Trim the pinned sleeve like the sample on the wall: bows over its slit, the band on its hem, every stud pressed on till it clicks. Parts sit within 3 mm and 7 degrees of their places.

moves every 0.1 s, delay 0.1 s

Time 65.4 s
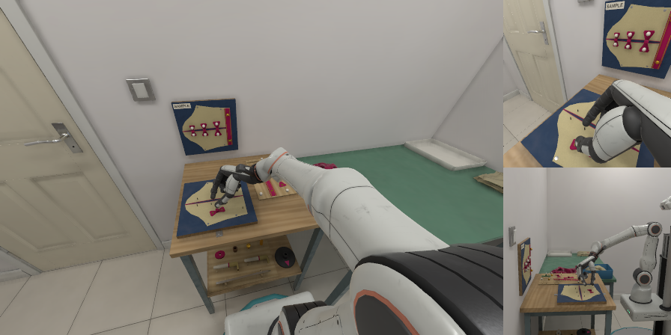C537 R466619359449582474449495586011t521544677i522589678m509561605r486557594l470556584e532536254 E486537

R499495502504498495500
R500498500
hold
hold
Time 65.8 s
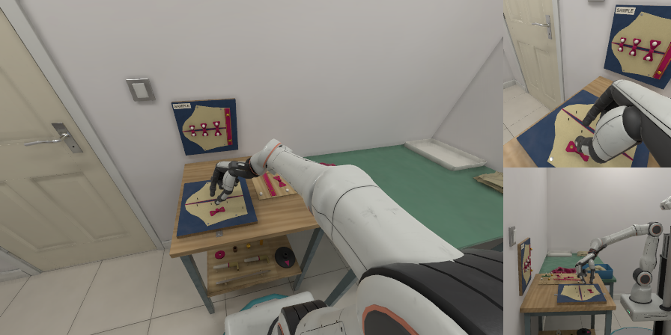C537 R465617360455586477446494584011t521544677i522589678m509561605r486557594l470556584e533536252 E486537

Ri500501500
Rt500492502i499510502
Rt499474503i498530503
Rt500456501i499543500
Rt501455497i501543496
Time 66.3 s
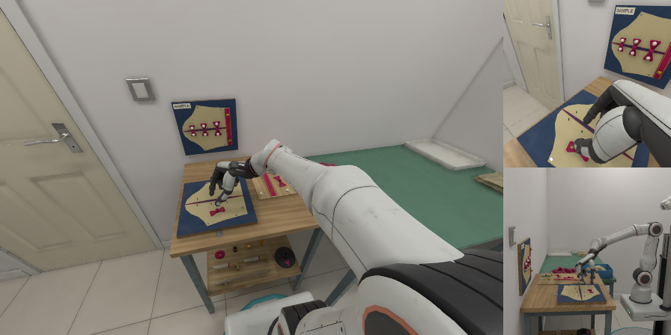C537 R465617360455586477446494584028t521533679i521603681m509562605r486557594l470556584e533536252 E486537

Rt501467495i501529495
Rm500500501
hold
hold
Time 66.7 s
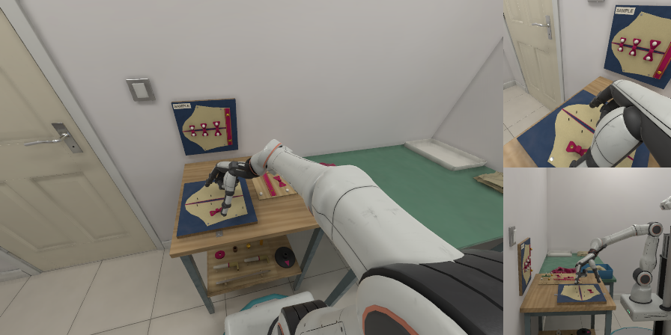C537 R465617360455586477446494584097t522486675i521648676m509561605r486557594l470556584e533536252 E486537

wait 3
R501500499500500499500t500505502i500499501
R501501499501500498500t500513502i500494502
R501502498502500497500t500517501i500488502
R501503497502501496500i500488501
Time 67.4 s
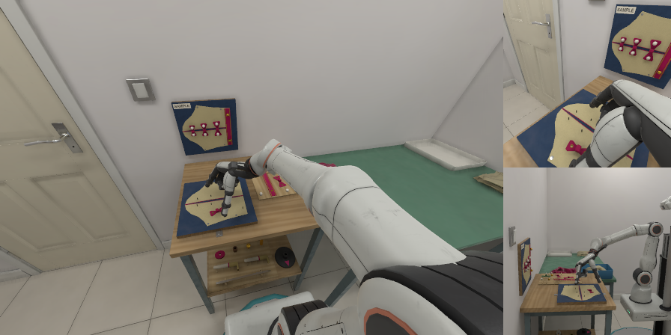C537 R465617360456587478446495584092t521490677i521646677m509562606r486557594l470556584e533536252 E486537

R502503496502502494500t500509500i500489500
R502504496503502493500t500511500i500490499
R501504496503501493500t500514500i500490500
R501504496503501493500t500512500i500489500
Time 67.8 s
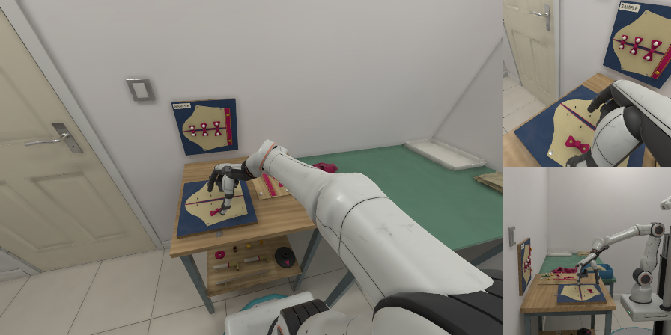C537 R466619359463591481448496585067t522507677i522629678m509562606r486557594l470556584e535537248 E486537

R501503497504501493500t500509498i500488500
R501504497504502493500t500508493i500489496
R501504497503502493500t500509486i500488488
R501504497503501492500t500506488
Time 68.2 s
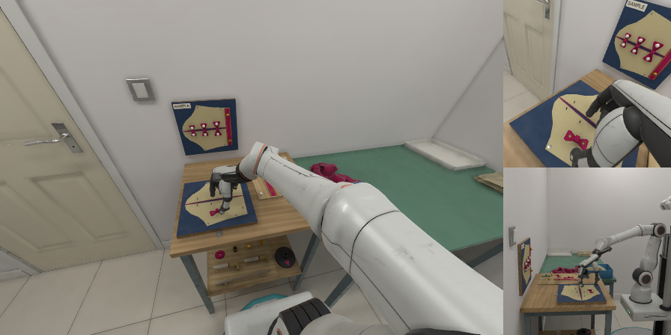C537 R467622358473595487449497586045t522522674i522613677m509562606r486557594l470556584e537538245 E486537

R501504496503501492500t500503492i500496491
R501504497504502493500t501503494
R500504497504502493500i501499495
R500505497503501492500i501498495
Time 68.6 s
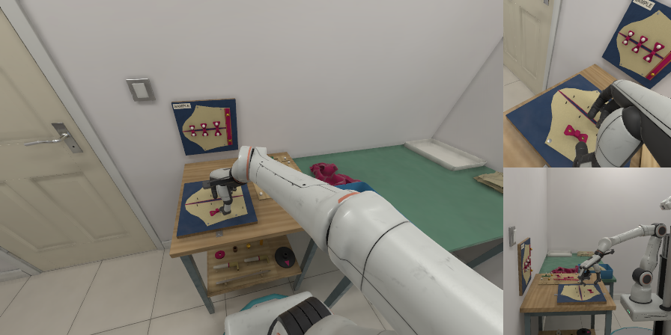C537 R468624357483598492451499587033t522529661i522605664m509562606r486557594l470556584e541539243 E486537

R501505497503501493500t500500499
R501505497503501493500t501500500
R500504497503501494500
R500504498502501496500t499500500
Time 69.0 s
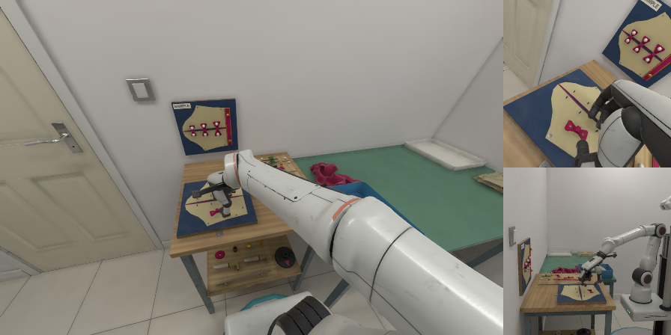C537 R469626356494600497453500588030t523530658i523603659m509562606r486557594l470556584e543539244 E486537

R500503499501501497500t499500500
R500502500
R500501500500500499500
hold
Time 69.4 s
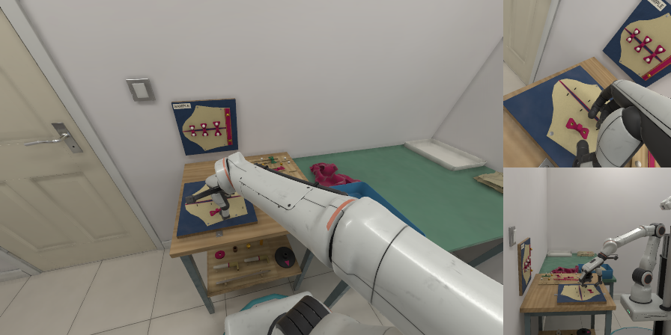C537 R469628355499600499455500589031t523530658i523603659m509562606r486557594l470556584e544539245 E486537

hold
Rt501503496i501497497
Rt501509496i501492497
Rt501511497i501489498
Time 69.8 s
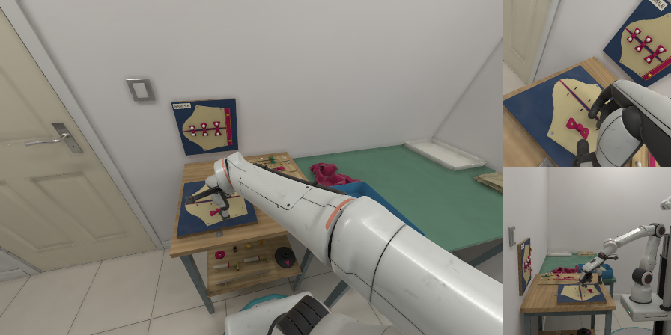C537 R469628355500600499454500589027t523532656i523601657m509562606r486557594l470556584e544539245 E486537

Rt501509500i501489500
Rt501503500i501495500
Ri500497500
hold
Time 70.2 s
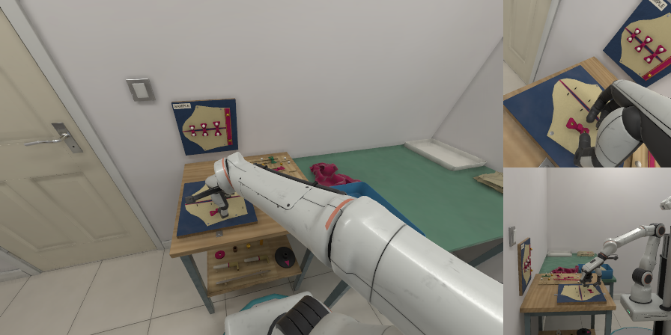C537 R469628355500600499454500589012t524542654i525590657m509561606r486557594l470556584e544539245 E486537

Rt500502500
Rt500499500
Rt500502500i501497499m500500498r500500499l500500499
Ri500499500m499500500r500500501l500500501
Ri500499500r499500500l500500501
Rt500502500i500501500r500500501
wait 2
R498501501
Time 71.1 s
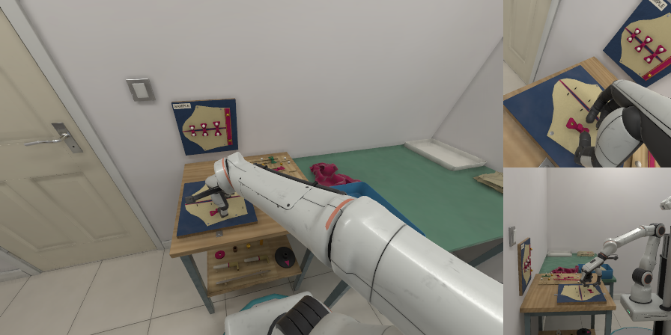C537 R469628355500600499454500589009t525544654i525588656m508561605r486557594l470556585e544539245 E486537

R496502502500501500500
R496505501500502500500
R497506501
R498508500
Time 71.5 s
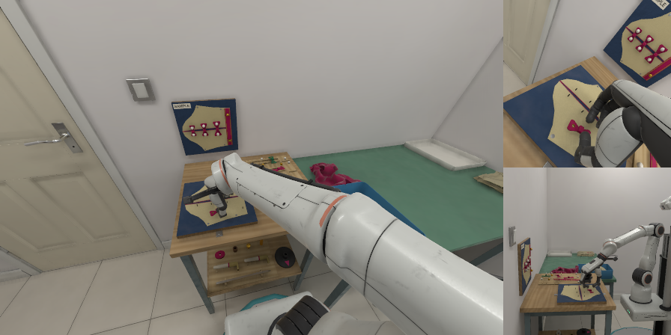C537 R467629356500600499456501590009t525545654i525588656m508561606r486557594l470556585e544538247 E486537

R500509500
R501508500
R500506500
R500503500
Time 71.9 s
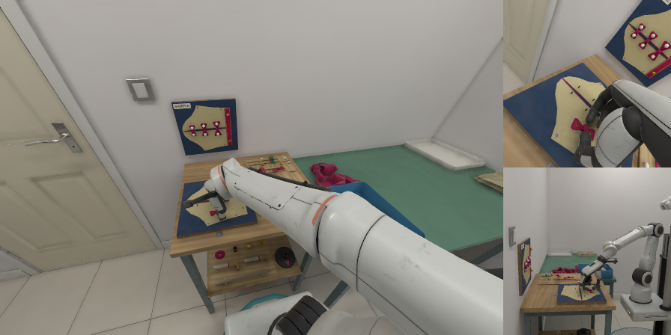C537 R467633356500600499456501590009t525545654i525588656m508561606r486557594l470556585e543538248 E486537

hold
hold
Rt500504500i500495500
hold
Rt500504500i500495500
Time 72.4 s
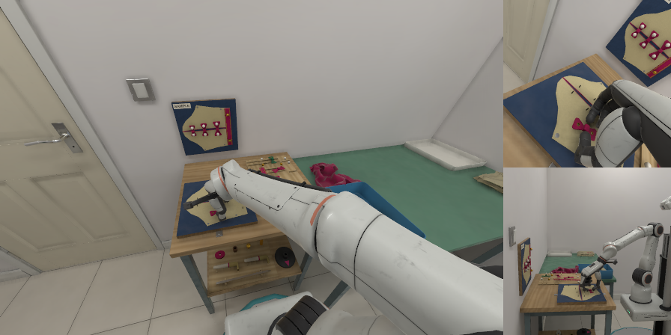C537 R467634356500600499456500590008t525546654i525587656m508561606r486557594l470556585e543538248 E486537

Rt499503500i500495500
Rt500503500i501495500
Rt500499500i500499500
R501500500t501502498i501497498m500501498r500500498l501500498
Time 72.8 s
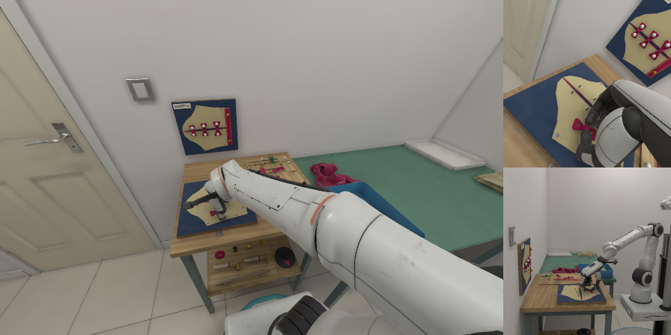C537 R467634356500600499456500590001t524549655i526582657m508561605r486557594l470556585e543538248 E486537

Rt501506497i501494496m501500495r500500496l501500496
Rt501508496i501492495r500500496
Ri501494497m500500495r500500496l501501496
Rt501508497i501492497m500500495r500500496l501501496
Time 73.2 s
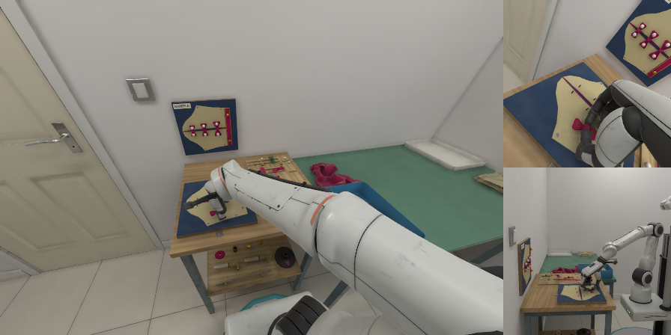C537 R467634356500600499456500590000t525550654i526581656m509561601r486557591l470556582e543538248 E486537

Rm500500496r500500496
Rm500500496r500501496l500501497
Rt500508497m500500496r500501496l500501497
hold
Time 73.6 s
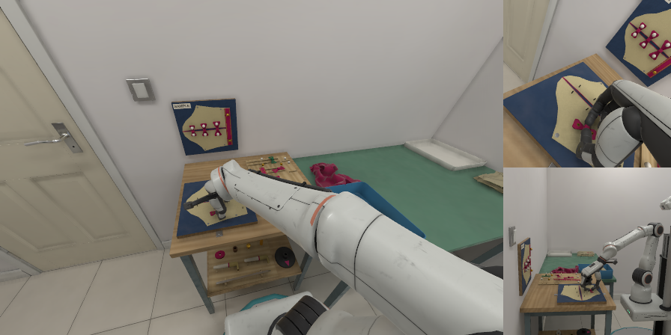C537 R467634356500600499456500590000t525551653i526580656m509562595r486557586l470557577e543538248 E486537

R500495500t501508497i502492497m500501496r499501496l500501497
R500487500
R497482502500496500500
R490483506500488500500m500502499r500502499l500501499
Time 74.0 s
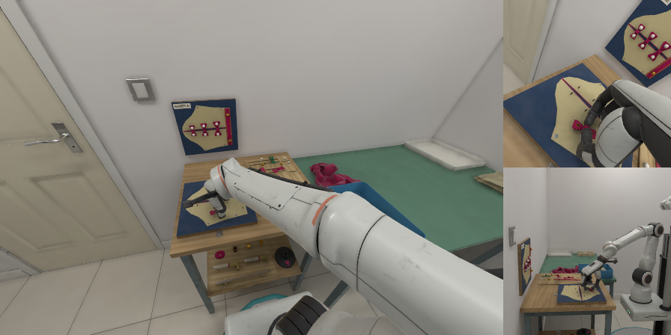C537 R467631356500600499456500590000t525552654i527579656m509563590r486558581l469558573e543538248 E486537

R486488507500482500500
R486492507500479500500
R487494507500477500500r499502499
R488495508500476501500
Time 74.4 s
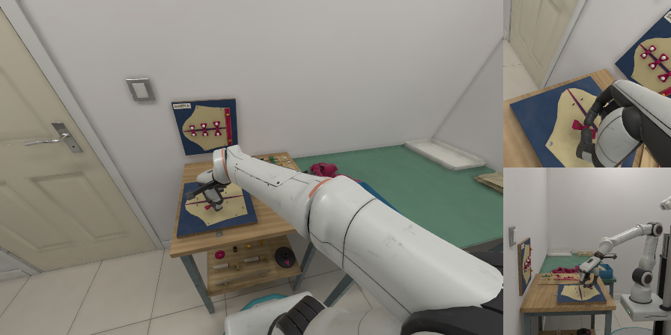C537 R461626358501600500436501577000t525552654i527579656m509564589r486560580l469559573e540537251 E486537

R487496507500475501500
R487498507500474501500
R487500507499474501500
R487501508499474501500
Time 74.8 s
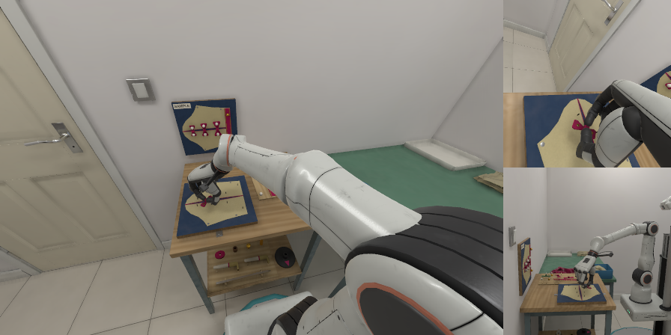C537 R455624361501600501412501547000t525552654i527579656m509564589r485561580l469560572e533535261 E486537

R487502508499474501500
R486503507499474501500
R485505507499474501500
R487506507499478501500
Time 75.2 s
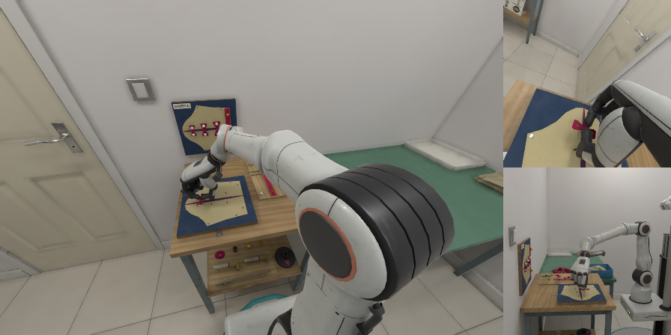C537 R449625364501600500400501508000t525552654i527579656m509564589r485561580l469560572e526536276 E486537

R490508506499483501500
R492510504500490501500
R495510502500496500500
R498506501
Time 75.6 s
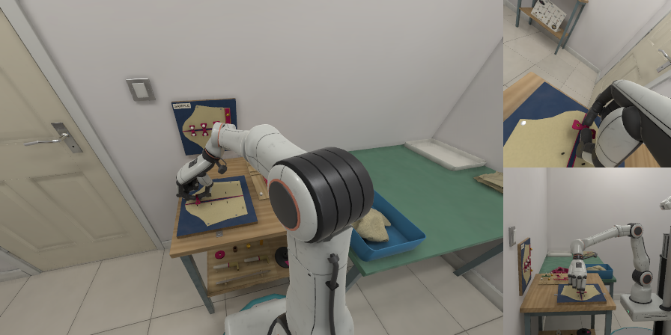C537 R444628367500600500402500482000t525552654i527579656m509564589r485561580l469560572e520539288 E486537

hold
R501499499500501501500
hold
hold
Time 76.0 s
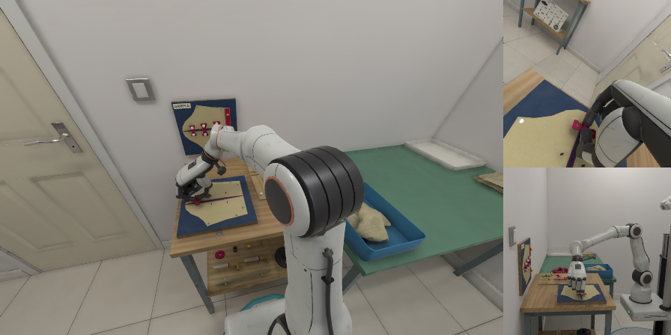C537 R443630367500600500402500481000t525552654i527579656m509564589r485561580l469560572e519539290 E486537

hold
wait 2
R501498499t502508497
hold
hold
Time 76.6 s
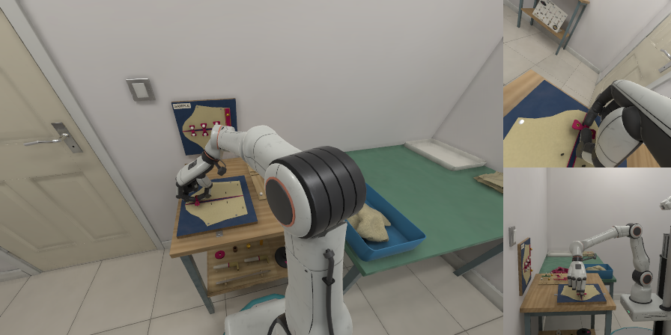C537 R443630367500600500402500481000t525552654i527579656m509564589r485561580l469560572e519539289 E486537

hold
R501500500501501500500
R501501500502503500500
R500501499502503501500
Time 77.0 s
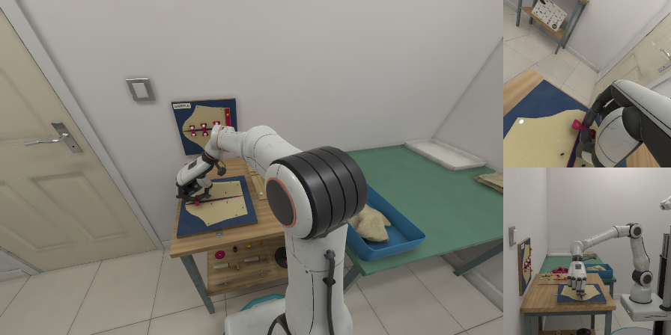C537 R443630368500600501402500482000t525552654i527579656m509564589r485561580l469560572e519539289 E486537

R500501499
R501503499
R501503500
R501503500
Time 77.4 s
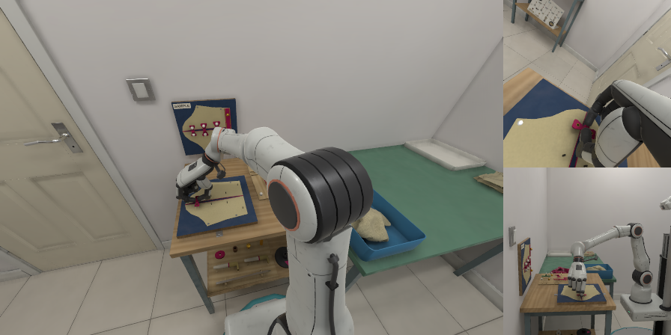C537 R443632367499600502401499484000t525552654i527579656m509564589r485561580l469560572e520539288 E486537

R501504500
R501505499
R501505499
R501503499
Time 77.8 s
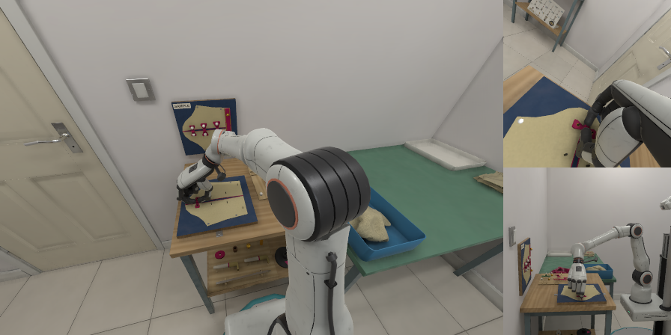C537 R443634367499600502401499484000t525552654i527579656m509564589r485561580l469560572e520539288 E486537

hold
R501499500
hold
hold
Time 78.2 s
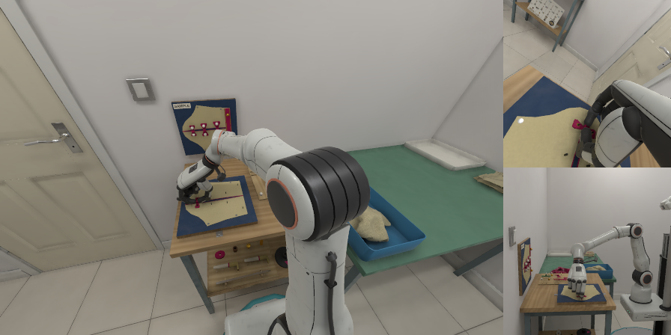C537 R443634368499600502401499484000t525552654i527579656m509564589r485561580l469560572e519539289 E486537

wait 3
Rt501505498i500495497
Rt500501500i500499500
Rt500499500i500501500
Rt500498500i500501500
Rt500498500i500502500
Rt500498500i500502500
Rt500494500i499507500m500499505r500498503l501498503
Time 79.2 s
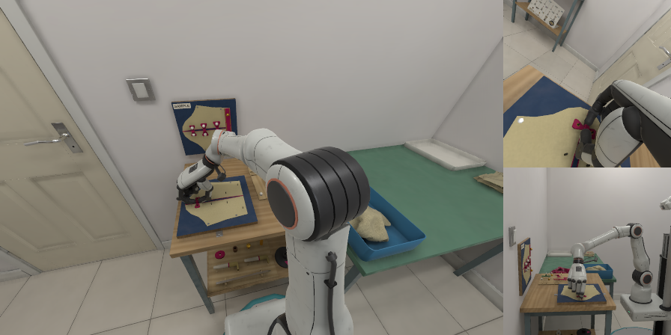C537 R443634368499600502401499484002t525550654i526581657m509564589r485561580l469560572e519539288 E486537

R501499499m500498510r501496505l500498504
Rt500497501i499504500m500497511r500497509l501497508
Rt499500501m500500508r500500506l500499505
R502496500t499501500m500500506r500500504l500500504
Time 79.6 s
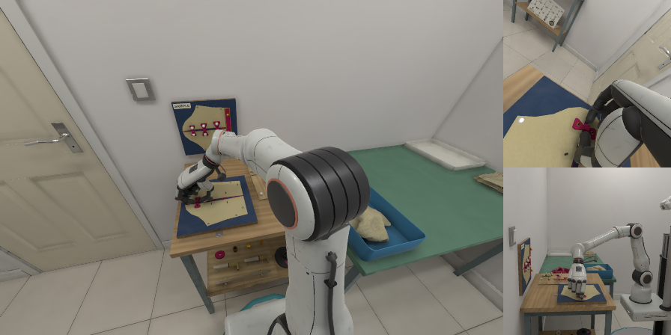C537 R443634368499600502401499484009t525544654i525588657m509562599r486557585l469557577e520539288 E486537

R505488502r500500503l501500502
R511481505500502500500r500499504l501500502
R523477512500506500500r500500503l501500502
R535478518500510500500r500500503l500500502
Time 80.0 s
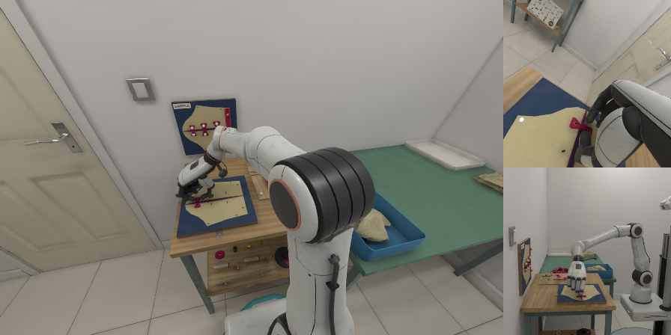C537 R445629369499600502401499485009t524545654i525588657m509562605r486557591l469556582e521539287 E486537

R545479523500514500500
R549483525499516499500l501499501
R551487527499517499500l501499501
R552490528499518499500
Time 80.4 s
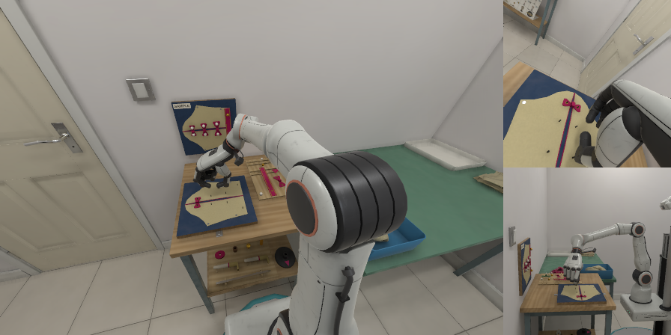C537 R463621379499600502400499505009t524545654i525588657m509562605r486557594l469556584e525537284 E486537

R553492528500520499500
R553493528500521499500
R552496528500520499500
R553498529500520499500
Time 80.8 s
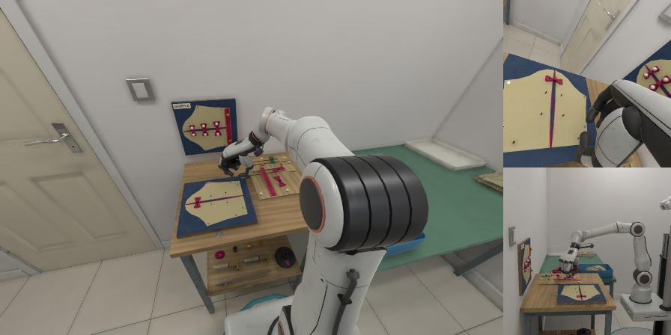C537 R485617391499600500406499534009t524545654i525588657m509562605r486557594l470555585e529537283 E486537

R552500528500520499500
R553500528501520499500
R553503528501520499500
R552506528500519499500
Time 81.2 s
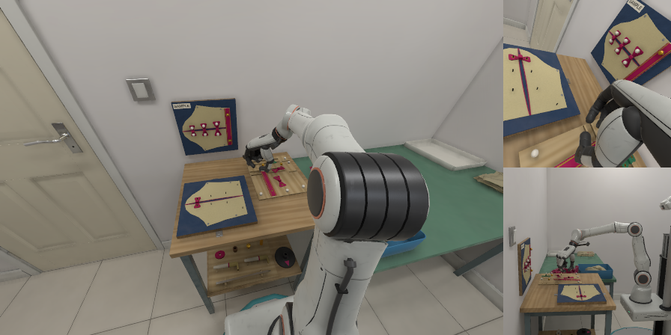C537 R509617404499600500421499561009t524545654i525588657m509562605r486557594l470555585e532538286 E486537

R551508528500518499500
R548511526501516499500
R541514521501513498500
R533515517501510498500
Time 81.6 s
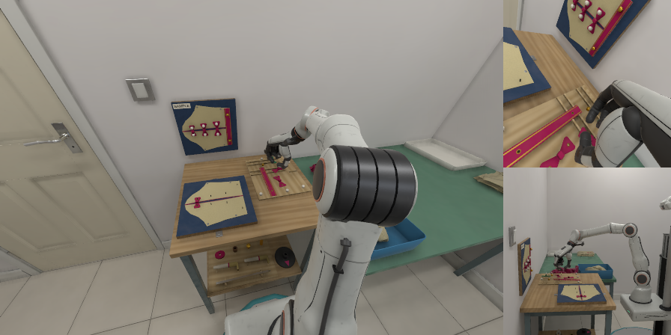C537 R531620416498600499440499580009t524545654i525588657m509562605r486557594l470555585e536540293 E486537

R521513511501505499500
R512509507501502499500
hold
hold
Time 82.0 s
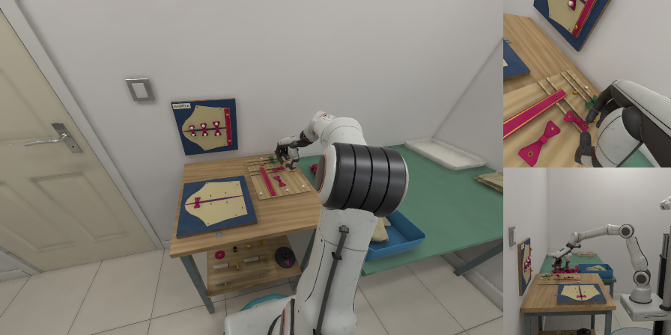C537 R541626422498600499448500586009t524545654i525588657m509562605r486557594l470555585e539542298 E486537

R499499499
hold
hold
hold
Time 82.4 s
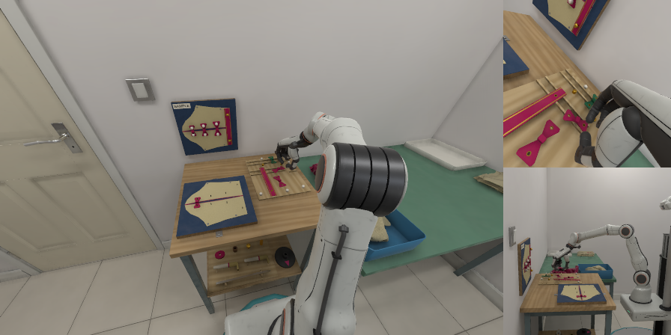C537 R541626422499600500448500586009t524545654i525588657m509562605r486557594l470555585e539542298 E486537

R499499499
hold
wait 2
R491504503
R484509508500499501500
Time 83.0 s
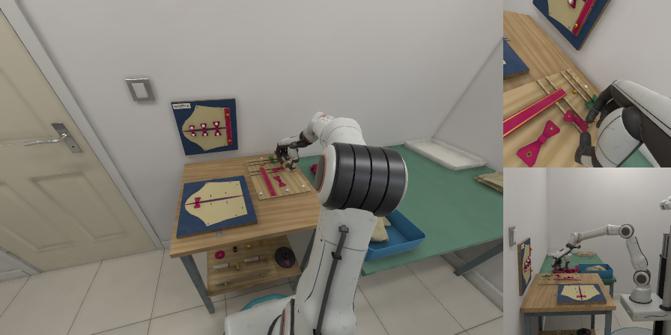C537 R541626422499600500448500586009t524545654i525588657m509562605r486557594l470555585e539542298 E486537

R485511508
R491510505
R495509502
R497508500
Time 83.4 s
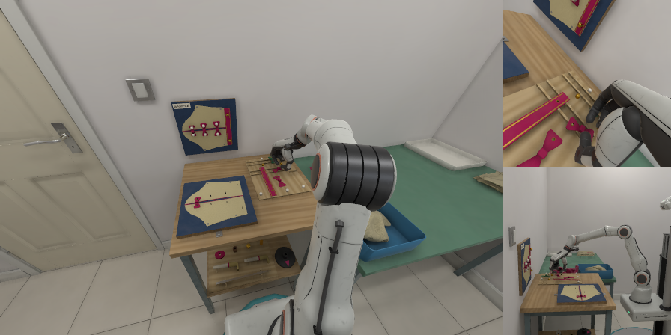C537 R535631425499600499448500585009t524545654i525588657m509562605r486557594l470555585e538543301 E486537

R499507499
R500506499
hold
hold
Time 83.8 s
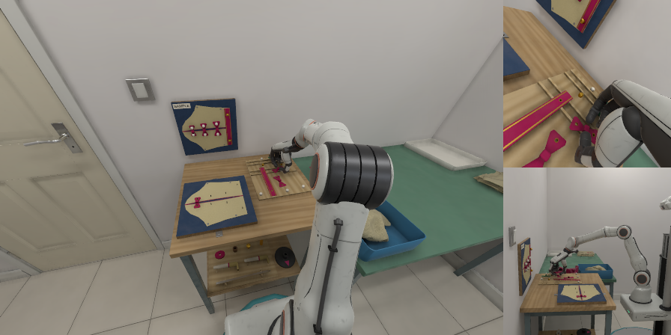C537 R535634425498600499448500585009t524545654i525588657m509562605r486557594l470555585e538544302 E486537

hold
Rt500505500i500495500
hold
Ri500495500
Rt500503500i500495500
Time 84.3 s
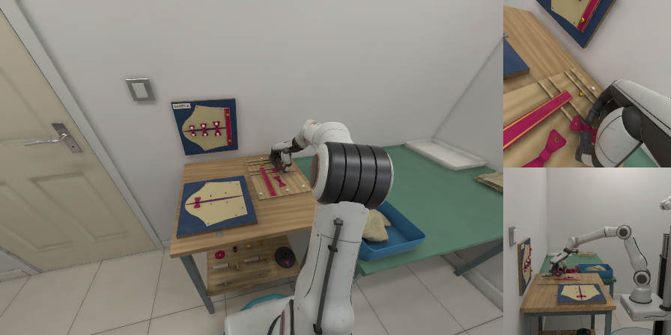C537 R535635425498600500448500585003t524549654i525585657m509562605r486557594l470555585e538544302 E486537

Rt500499500i500498499
Rt501502498i501496497m500500498r500500497l500500498
Rt501506496i501493495m500500495r500500496l501500496
Rt501508496r500500496
